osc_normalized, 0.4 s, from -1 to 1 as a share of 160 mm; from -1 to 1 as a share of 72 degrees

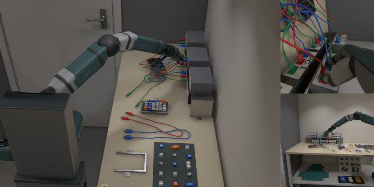R 638 -574 147, 0 -69 -72, 100 -3 2, 2, tips 17 34 124, 16 58 125, 7 45 63. Base. Camera -1041 -426 1184, 80 5 -60, 6 -100 0

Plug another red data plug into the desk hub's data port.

[-0.006, -0.020, -0.001, 0.001, 0.000, -0.005, 1.00, 0.006, 0.009, -0.008, 0.000, 0.000, 0.000, 0.000, 0.000, 0.000, 0.000, 0.000, 0.000]
